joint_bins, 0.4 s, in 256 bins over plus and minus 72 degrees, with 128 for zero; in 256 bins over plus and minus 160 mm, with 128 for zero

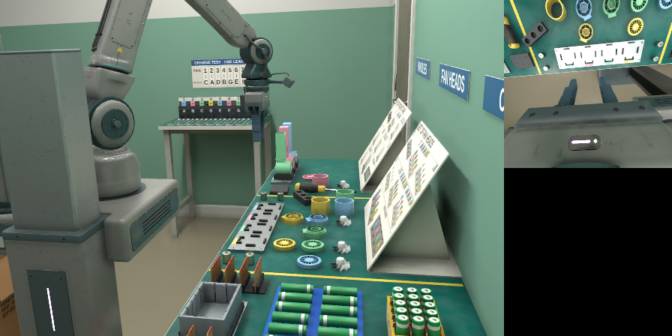R joints 33 16 -15 118 6 46 39, 348 -300 1047, 0 0 -100, -100 1 0, 42. Torso joints 582. Base. Camera -931 -552 1285, 95 20 -24, 20 -98 -4

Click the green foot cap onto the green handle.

128 128 128 128 128 128 128 97 128 127 128 124
